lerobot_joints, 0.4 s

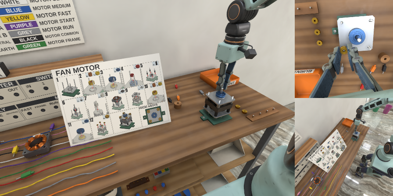R joints 66 36 49 108 -35 52 -12, 440 -224 131, 0 0 -100, -20 98 0, 18. Torso joints 405. Base. Camera 16 244 489, 77 -24 -59, -33 -94 -6
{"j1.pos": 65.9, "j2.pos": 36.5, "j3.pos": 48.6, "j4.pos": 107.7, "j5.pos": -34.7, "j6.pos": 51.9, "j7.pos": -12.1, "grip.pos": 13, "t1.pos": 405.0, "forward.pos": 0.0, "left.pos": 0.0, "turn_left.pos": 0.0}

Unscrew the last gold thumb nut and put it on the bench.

{"j1.pos": 73.1, "j2.pos": 43.1, "j3.pos": 60.2, "j4.pos": 107.9, "j5.pos": -45.3, "j6.pos": 56.8, "j7.pos": -59.6, "grip.pos": 6, "t1.pos": 405.7, "forward.pos": -0.1, "left.pos": 0.0, "turn_left.pos": 0.0}
